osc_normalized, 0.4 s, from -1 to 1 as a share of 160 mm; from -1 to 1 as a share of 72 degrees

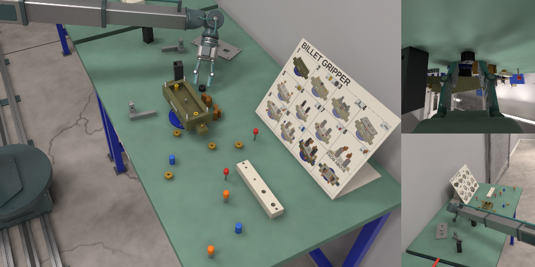R 826 -481 34, -47 -54 -70, 76 -65 -1, 37. Base. Camera 265 -1537 1027, 32 61 -73, 89 -46 0

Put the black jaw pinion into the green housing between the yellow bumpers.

[-0.013, -0.012, 0.041, 0.290, -0.280, -0.047, 0.22, 0.000, 0.000, 0.000]
